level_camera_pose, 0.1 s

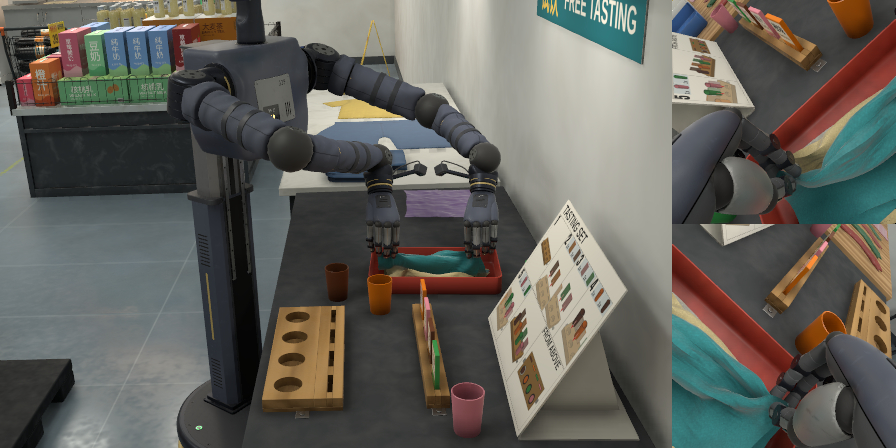R 100 711 1730, 0 100 0, 7 -1 -100, 0, tips 15 42 123, 20 57 125, 3 55 125, -12 51 121, -28 53 109. L 289 712 1714, 0 100 0, 25 0 97, 0, tips 13 -46 124, 23 -55 126, 4 -58 122, -12 -50 119, -27 -65 109. Base. Camera 785, -1 35 94, 100 4 0
R525678683500600500507499400000t500500500i500500500m500500500r500500500l500500500 L572678679500600500525500597000t500500500i500500500m500500500r500500500l500500500 B500500500

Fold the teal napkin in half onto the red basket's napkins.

R525676685500600499507499400000t502512495i500492497m500495498 L573676681501600499524501597000t504485494i498513495m501506497
